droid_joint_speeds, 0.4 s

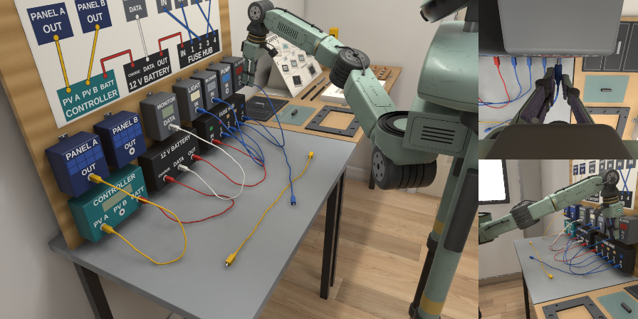R joints 58 109 -78 46 98 -99 -9, 812 -354 213, 23 0 -97, 1 -100 0, 12. Torso joints 591. Base. Camera 174 795 648, 45 -73 -51, -87 -49 -6

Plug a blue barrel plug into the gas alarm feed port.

[-0.18, 0.00, -0.04, -0.28, -0.05, -0.01, -0.11, 1.00, 0.000, 0.000, 0.000, 0.000]
